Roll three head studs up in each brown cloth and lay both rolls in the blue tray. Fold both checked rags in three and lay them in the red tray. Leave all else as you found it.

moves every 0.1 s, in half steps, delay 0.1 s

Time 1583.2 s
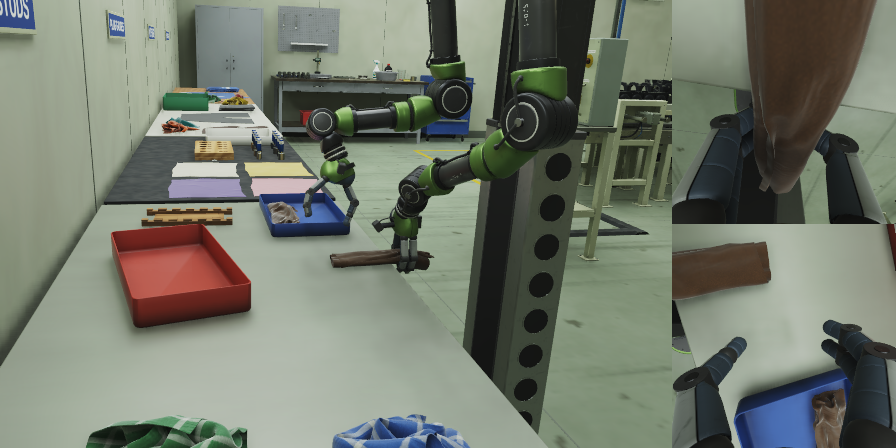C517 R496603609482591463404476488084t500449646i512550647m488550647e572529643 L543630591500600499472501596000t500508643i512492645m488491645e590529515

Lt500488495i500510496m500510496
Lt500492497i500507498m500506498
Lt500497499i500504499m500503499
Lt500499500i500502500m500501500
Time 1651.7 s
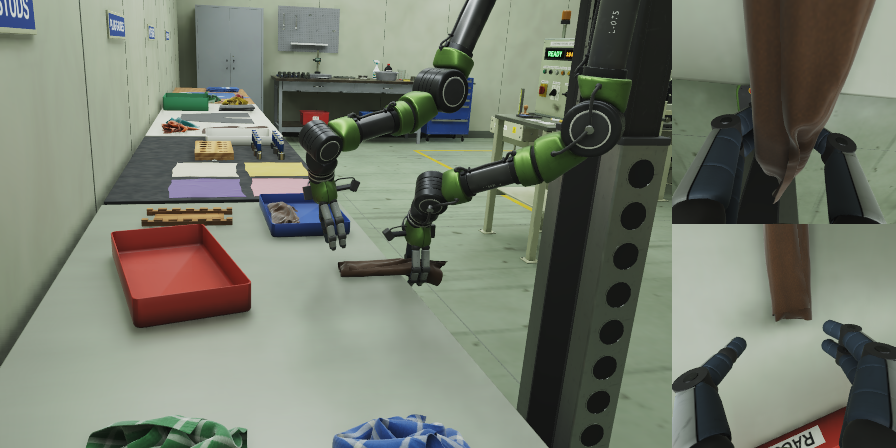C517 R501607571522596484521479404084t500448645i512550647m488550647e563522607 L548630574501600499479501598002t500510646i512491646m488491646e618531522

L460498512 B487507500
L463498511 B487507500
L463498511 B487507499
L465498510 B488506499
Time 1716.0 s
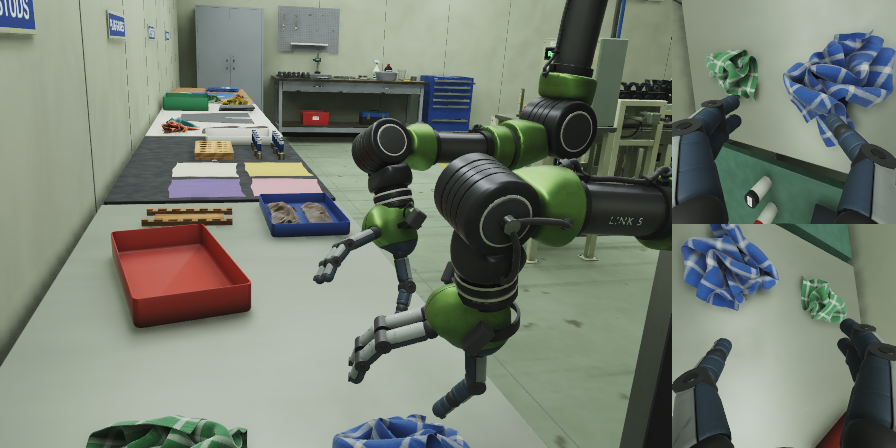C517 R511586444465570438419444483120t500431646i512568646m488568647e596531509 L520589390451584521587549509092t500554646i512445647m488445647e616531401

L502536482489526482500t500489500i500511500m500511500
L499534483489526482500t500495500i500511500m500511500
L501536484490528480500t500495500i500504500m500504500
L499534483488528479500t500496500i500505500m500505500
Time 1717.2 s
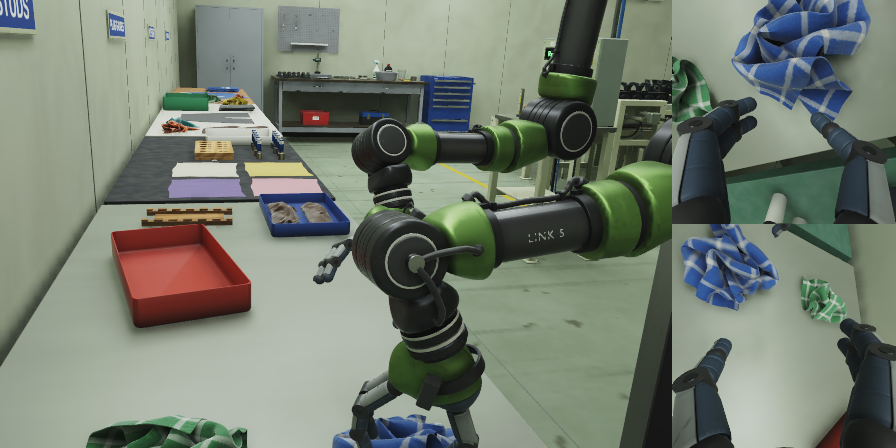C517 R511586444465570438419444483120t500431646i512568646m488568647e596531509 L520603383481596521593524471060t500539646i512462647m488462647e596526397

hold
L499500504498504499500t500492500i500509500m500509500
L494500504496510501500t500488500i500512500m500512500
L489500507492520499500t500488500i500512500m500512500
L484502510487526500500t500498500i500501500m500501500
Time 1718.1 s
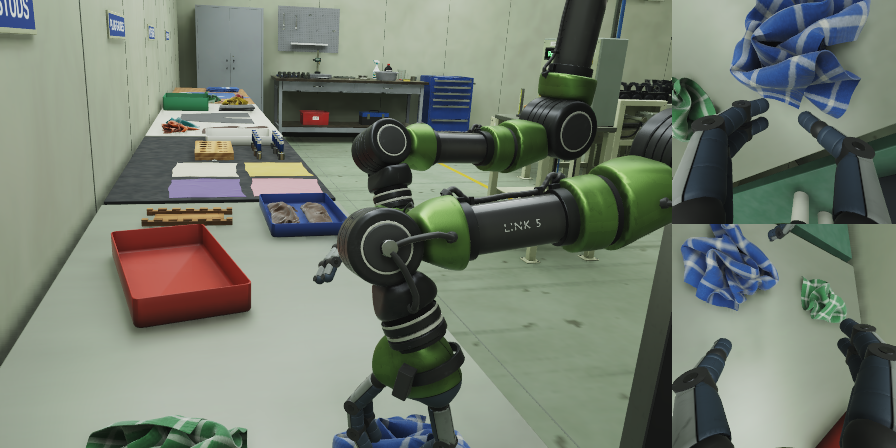C517 R511586444465570438419444483120t500431646i512568646m488568647e596531509 L517604384485598516585520452031t500524645i512476647m488476647e593525398

L484502510485528499500t500488496i500510497m500510497
L489500509490522499500t500497499i500503499m500503499
L492500506494514500500t500493498i500506499m500506499
Lt500506503i500497502m500497502
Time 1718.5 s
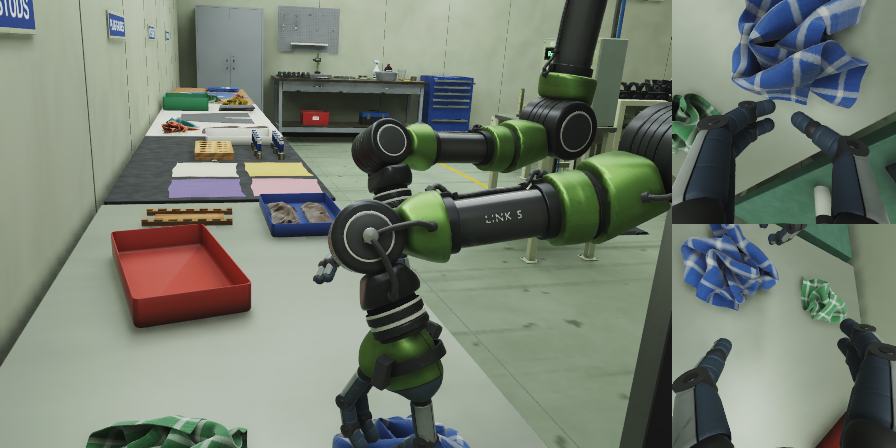C517 R511586444465570438419444483120t500431646i512568646m488568647e596531509 L514605386488599511577516438017t500517643i512482645m488483645e590524400

L499498502
Li500496501m500496501
hold
hold
R502500501 L502500501
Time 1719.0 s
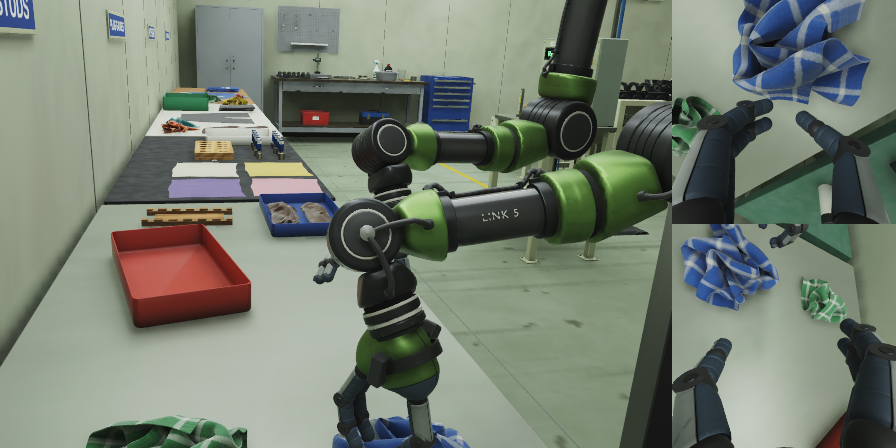C517 R511586444465570438419444483120t500431646i512568646m488568647e596531509 L514605386488599510576516437026t500522646i512479646m488479646e590524400

R502510501e498510499 L502510501e496508501
R502524501e498526499 L502524501e496524501
R502538501e498540499 L502538501e496540501
R502542501e498546499 L502542501e498546499
R502534501e498538499 L502534501e498536499
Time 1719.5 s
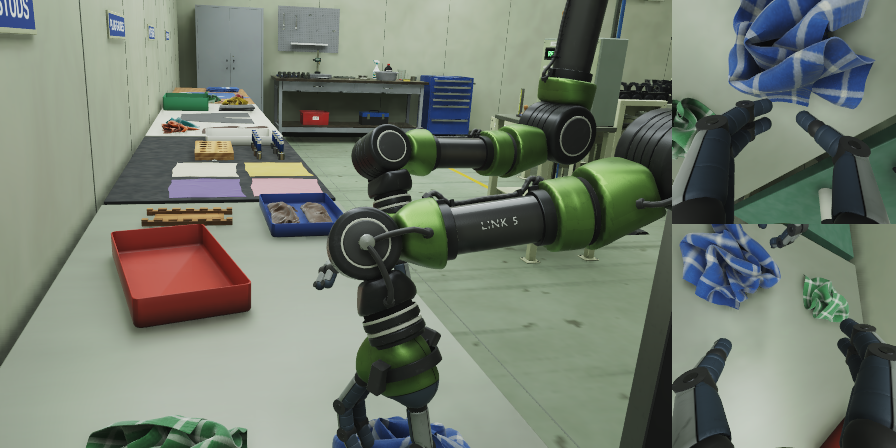C517 R511589444465570438419444483120t500431646i512568646m488568647e596534509 L514608386488599510576516437026t500522646i512479646m488479646e590526400

hold
hold
hold
hold
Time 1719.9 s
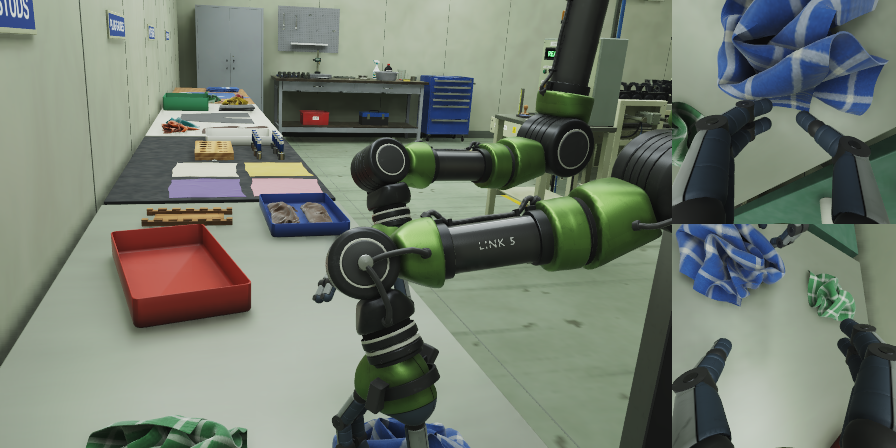C517 R511593444465570438419444483120t500431646i512568646m488568647e596538509 L513612386488599510576516437026t500522646i512479646m488479646e590531400

L501504498497500497500
L497510497495502496500
L495516496492502493500
L494522498490500491500
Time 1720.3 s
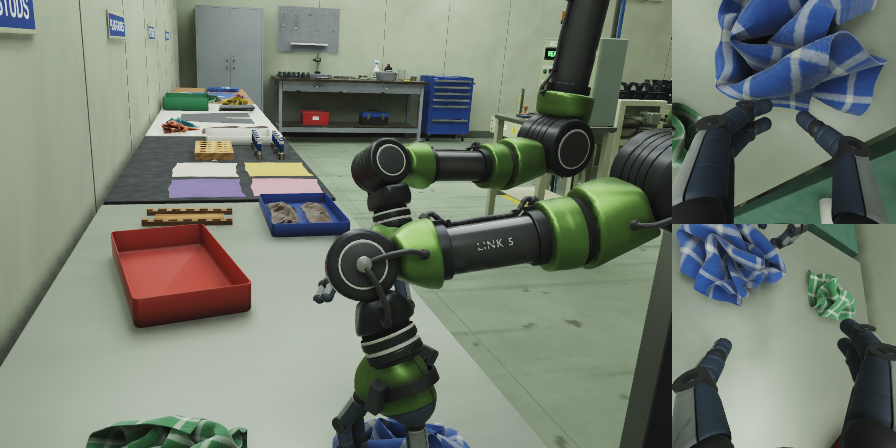C517 R511593444465570438419444483120t500431646i512568646m488568647e596538509 L513613386489599509576514437026t500522646i512479646m488479646e589531400

L494524498489500488500
L496524499489500488500
L498522499491500489500
L501520503491500489500
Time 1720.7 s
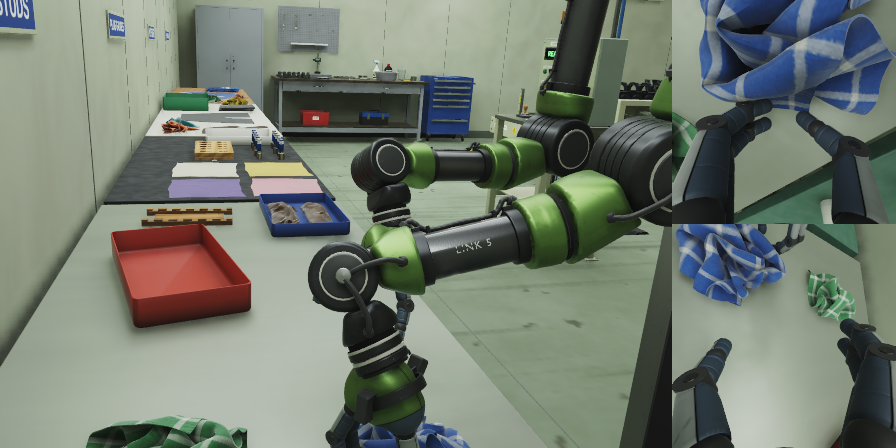C517 R511593444465570438419444483120t500431646i512568646m488568647e596538509 L512616385495600504577507436026t500522646i512479646m488479646e582527401

L501516503492500491500
L503512503492500491500
L505508504
L506504506
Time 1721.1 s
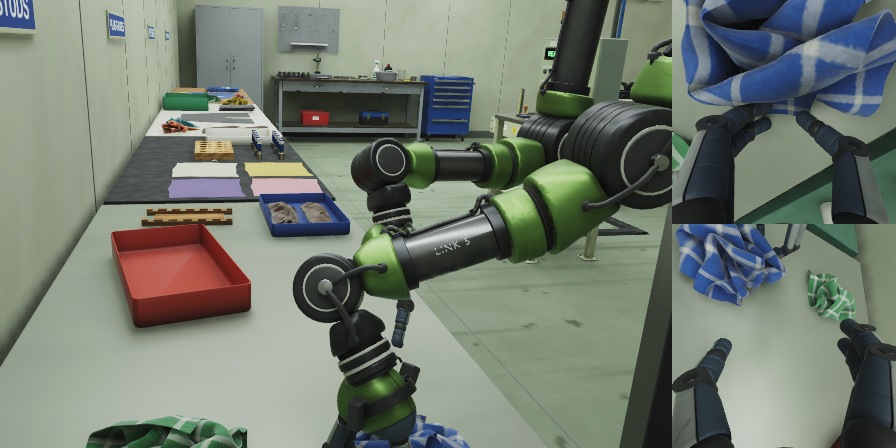C517 R511593444465570438419444483120t500431646i512568646m488568647e596538509 L512620385500600500577500436026t500522646i512479646m488479646e575524401

L508502507
L510500509
L510500509
L508500509
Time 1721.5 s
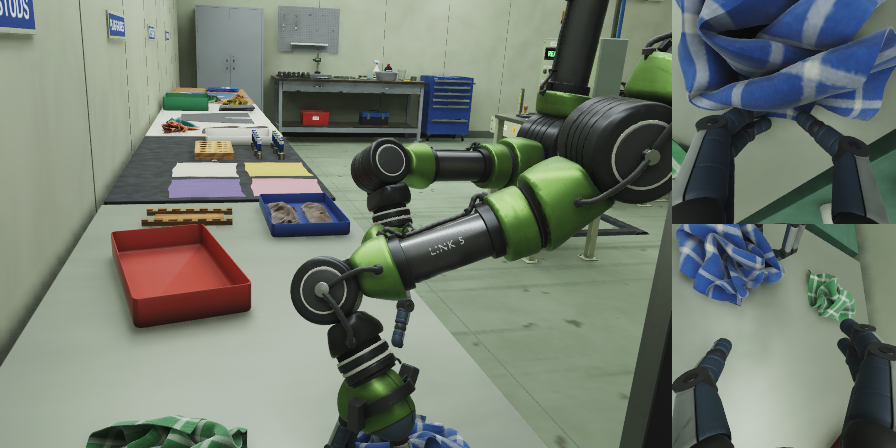C517 R511593444465570438419444483120t500431646i512568646m488568647e596538509 L513620386502600499577498436026t500522646i512479646m488479646e575523402

hold
hold
hold
hold
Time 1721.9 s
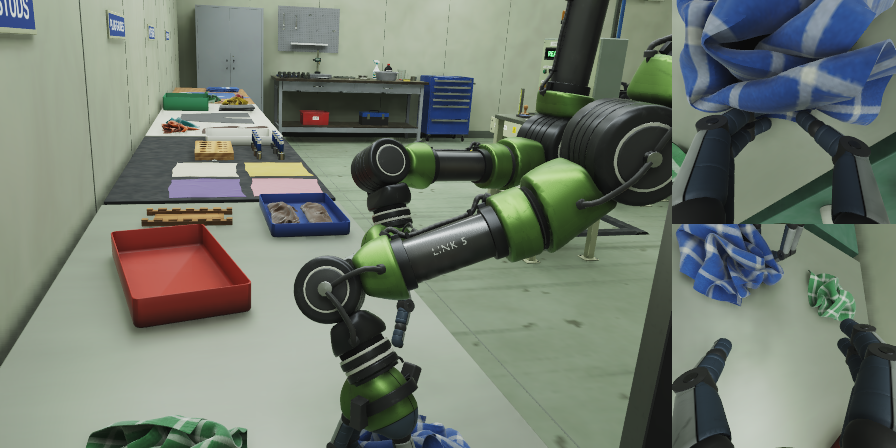C517 R511593444465570438419444483120t500431646i512568646m488568647e596538509 L514621387502600499577498436026t500522646i512479646m488479646e575523402

hold
L504500501
L504502501
hold
L502502501
hold
L503504499t500500499
Li500499501
hold
L504502499
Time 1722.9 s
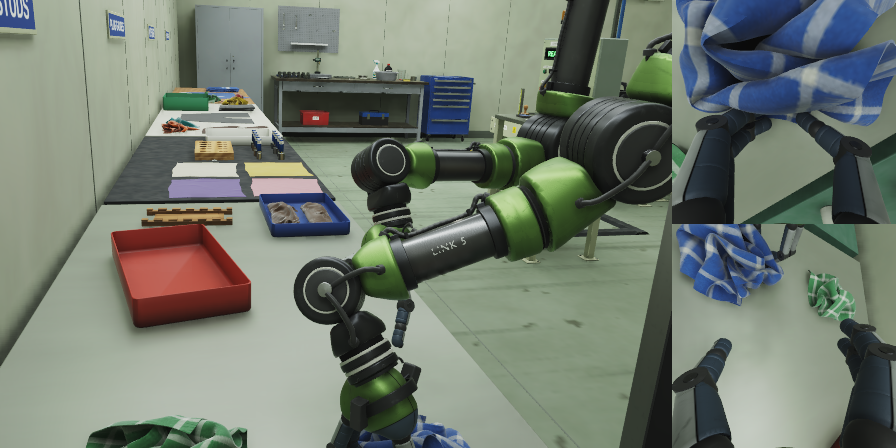C517 R511593444465570438419444483120t500431646i512568646m488568647e596538509 L514621387502600499577498436025t500522645i512480646m488479646e575523402

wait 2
Lt500497500i500502500m500502500
Lt500494498i500504499m500505499
Lt500494498i500505499
Lt500496499
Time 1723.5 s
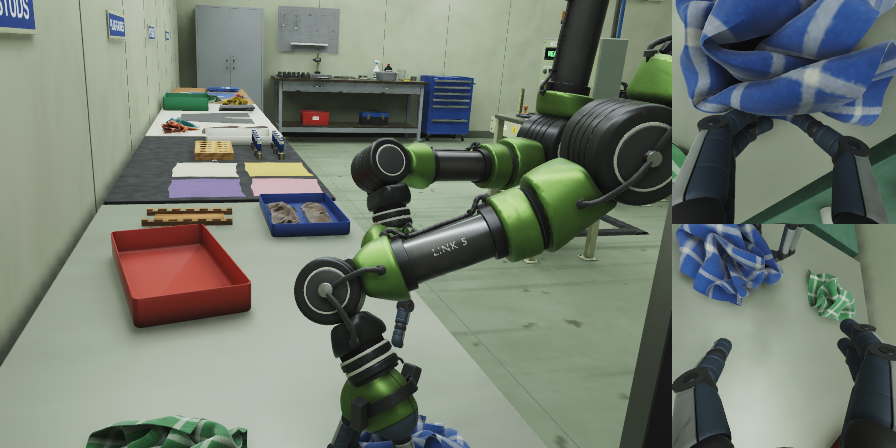C517 R511593444465570438419444483120t500431646i512568646m488568647e596538509 L514621387502600499577498436017t500517644i512483645m488483645e575523402

Lt500500501i500501500m500501500
Li500499501m500499501
Lt500502501
hold
L502500501t500499500i500500501m500501500
L499502502t500492498i500505499m500506499
L499502504t500485494i500511496m500512496
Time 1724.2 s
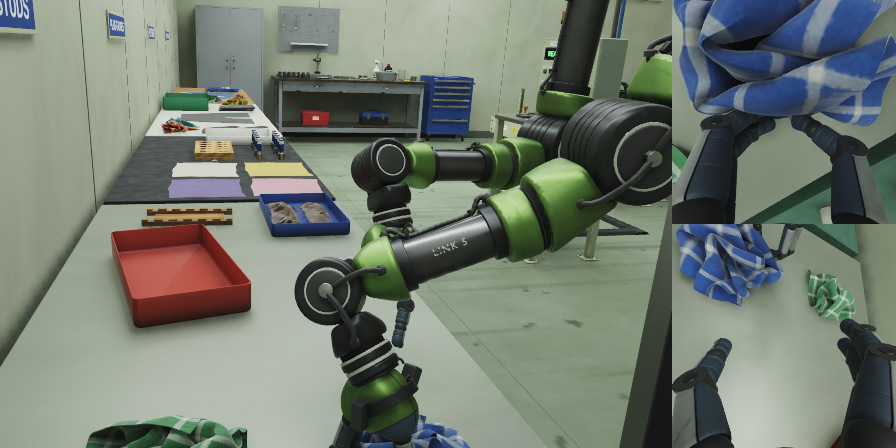C517 R511593444465570438419444483120t500431646i512568646m488568647e596538509 L514621387502600499577498436017t500518644i512484645m488484646e575523402

L496502505t500481491i500514494m500515494
L496502505i500512496m500512495
L494500504t500491496i500510497m500508497
L496500505m500506498
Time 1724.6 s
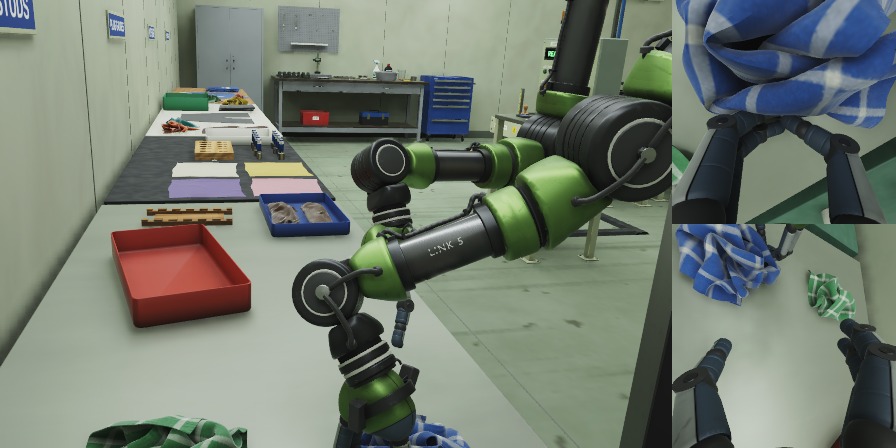C517 R511593444465570438419444483120t500431646i512568646m488568647e596538509 L513622388502600499577498436000t500505640i512492643m488495642e573522403

L496500505t500490496m500506498
L497502508i500510497m500506498
L496502507t500489495i500511496
Lm500507497
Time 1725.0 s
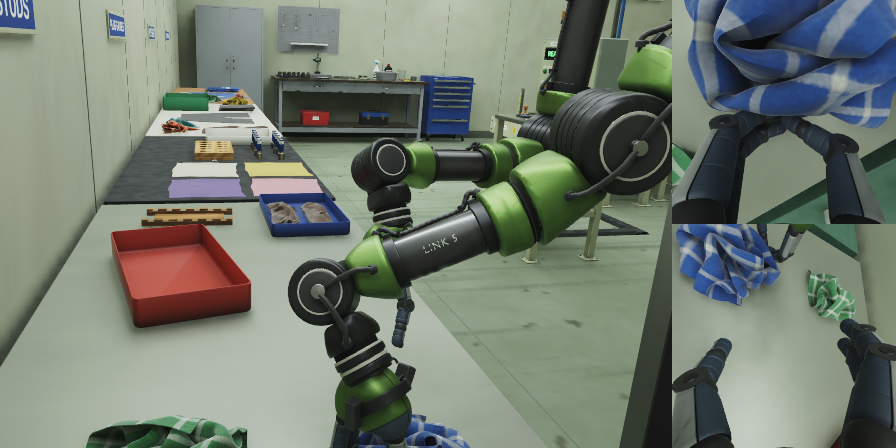C517 R511593444465570438419444483120t500431646i512568646m488568647e596538509 L512622388502600499577498436000t500505640i512493643m488496642e571521403

L499504504
hold
L501502503
hold
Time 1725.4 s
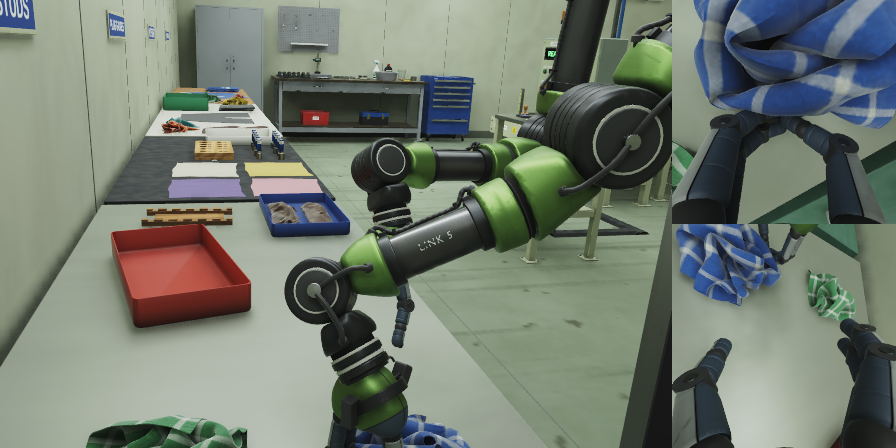C517 R511593444465570438419444483120t500431646i512568646m488568647e596538509 L511622389502600499577498436000t500505641i512493644m488497643e570520403

hold
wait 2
L504498501
L504496499501500503500
L504492499
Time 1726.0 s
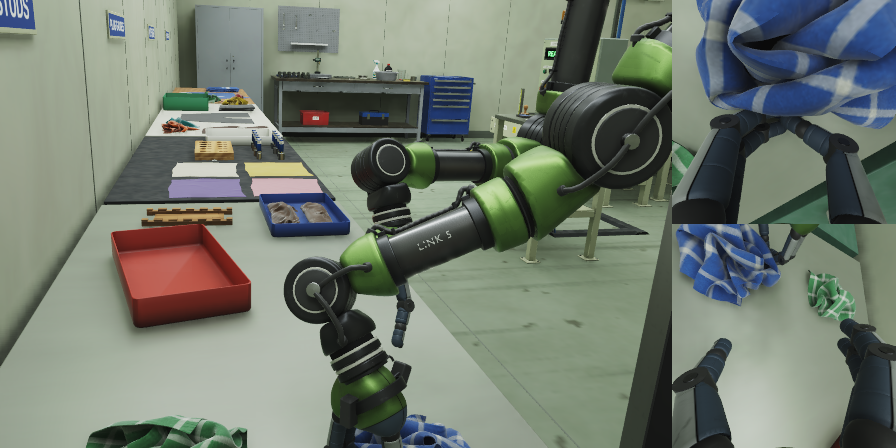C517 R511593444465570438419444483120t500431646i512568646m488568647e596538509 L511622389502600499577498436000t500505641i512493644m488497642e570520403

L504486499503500505500m500507497
L504478499504500506500t500488494i500512495
L504472499504500508500
L504470499508498509500
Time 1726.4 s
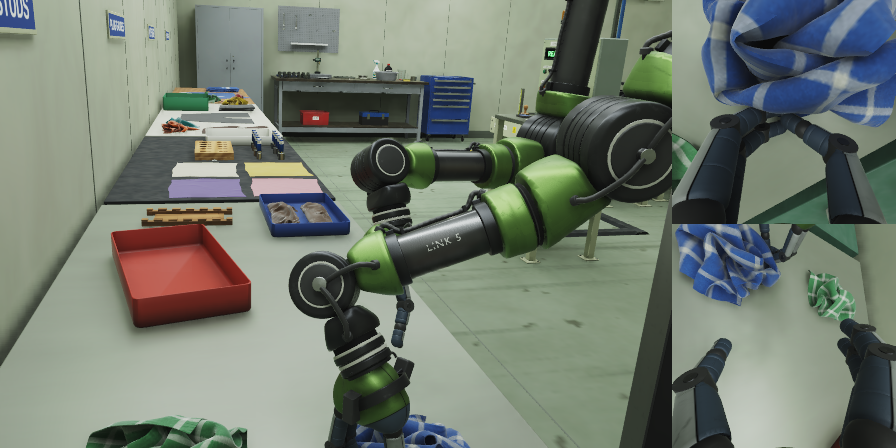C517 R511593444465570438419444483120t500431646i512568646m488568647e596538509 L511620389499600501577501436000t500505641i512493644m488497643e574523403

L504468499509498511500m500508497
L503464497512498515500
L504460493513498517500
L505454491515496520500i500513495m500508496
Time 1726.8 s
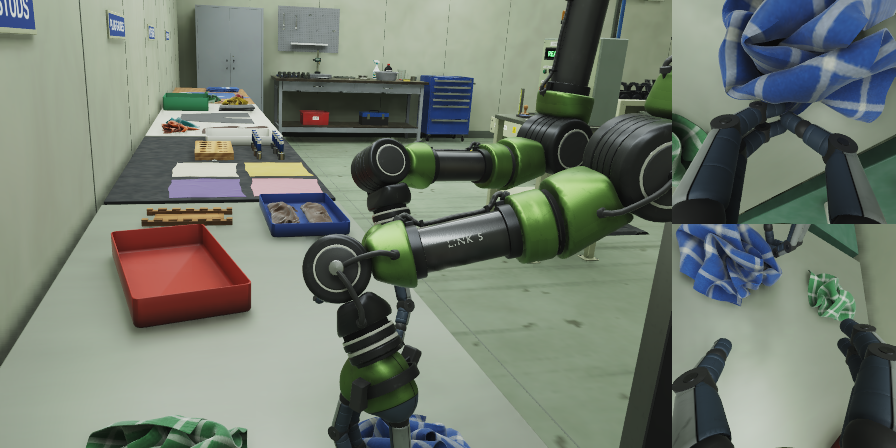C517 R511593444465570438419444483120t500431646i512568646m488568647e596538509 L511615389493600505577509437000t500505641i512493644m488497643e582527402

L505452491515496520500t500487494
L505456491511496516500
L504464493511498512500
L504476495i500514494m500509496
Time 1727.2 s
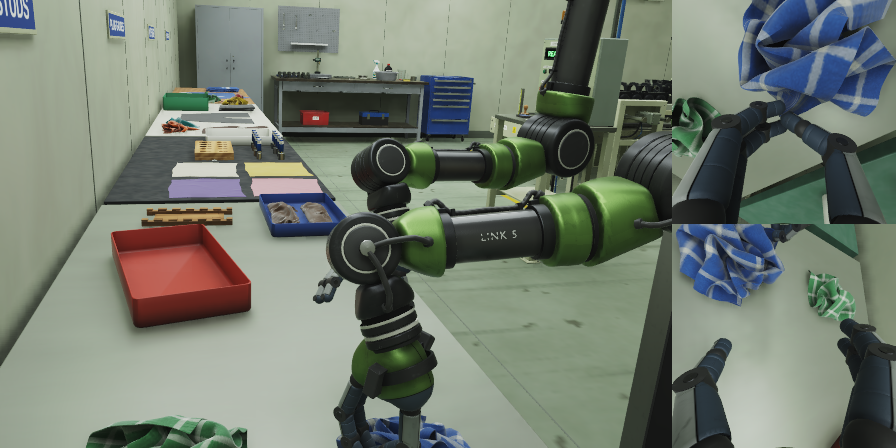C517 R511593444465570438419444483120t500431646i512568646m488568647e596538509 L512608388483598512577521440000t500505642i512493645m488497643e591532401

L503486497t500487493
L503494499501500503500
L502498501t500486493
L502498501
